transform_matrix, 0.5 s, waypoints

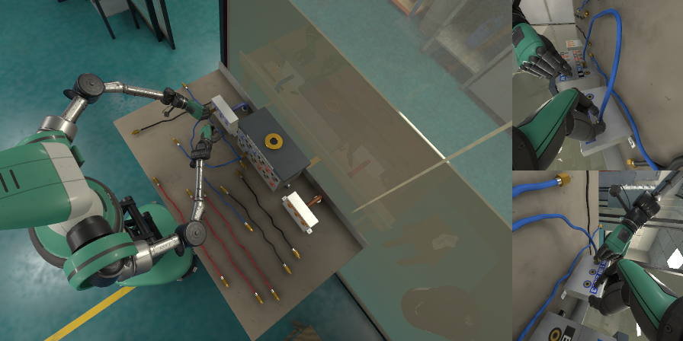R 620 118 119, 81 1 -59, -1 100 -1, 7, tips 15 31 124, 15 62 125, 6 43 74, -10 41 66, -21 39 60. L 659 267 73, 81 2 -59, -2 100 0, 0, tips 15 -37 124, 17 -57 126, 7 -45 63, -10 -43 56, -22 -42 51. Base. Camera 297 -464 1354, 28 25 -93, 81 -57 9
right matrix: -0.592 -0.011 0.806 0.620 -0.011 1.000 0.006 0.118 -0.806 -0.006 -0.592 0.119; gripper: 0.007; thumb: 0.015 0.031 0.124; index: 0.015 0.062 0.125; middle: 0.006 0.043 0.074; ring: -0.010 0.041 0.066; little: -0.021 0.039 0.060
left matrix: -0.586 -0.019 0.810 0.659 -0.008 1.000 0.018 0.267 -0.811 0.004 -0.586 0.073; gripper: 0.000; thumb: 0.015 -0.037 0.124; index: 0.017 -0.057 0.126; middle: 0.007 -0.045 0.063; ring: -0.010 -0.043 0.056; little: -0.022 -0.042 0.051
base: 0.000 0.000 0.000

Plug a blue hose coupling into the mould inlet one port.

right matrix: -0.591 -0.011 0.807 0.619 -0.011 1.000 0.005 0.117 -0.807 -0.006 -0.591 0.120; thumb: 0.016 0.031 0.124; ring: -0.010 0.041 0.067
left matrix: -0.587 -0.018 0.810 0.653 -0.008 1.000 0.016 0.264 -0.810 0.003 -0.587 0.072; thumb: 0.016 -0.046 0.121; index: 0.017 -0.048 0.122; middle: 0.007 -0.045 0.065; ring: -0.010 -0.042 0.058; little: -0.021 -0.041 0.052
base: -0.001 0.000 0.000
